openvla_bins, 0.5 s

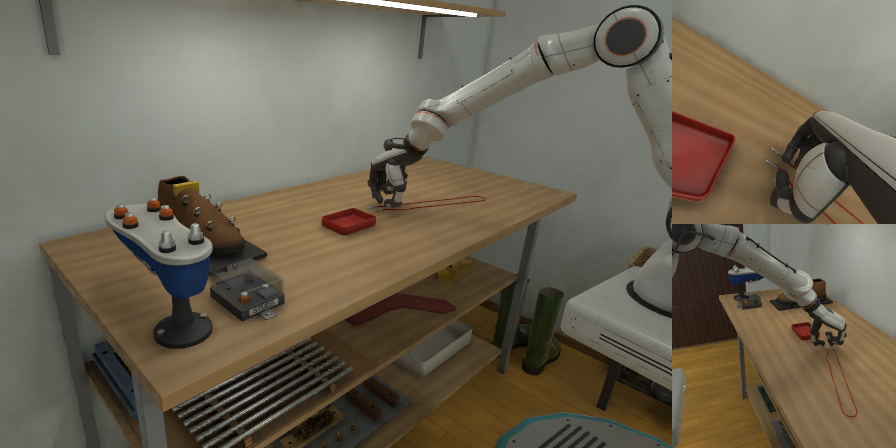R 137 -53 1291, -4 93 37, -48 -34 80, 5, tips 24 48 154, 25 86 157, 9 62 105, -14 57 94, -30 55 84. Base. Camera 445, 4 -93 -37

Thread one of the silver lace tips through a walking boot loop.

126 137 134 128 130 128 10 128 128 128 128 128 128 128 128 128 128 128 128 128 128 128 128 128 128
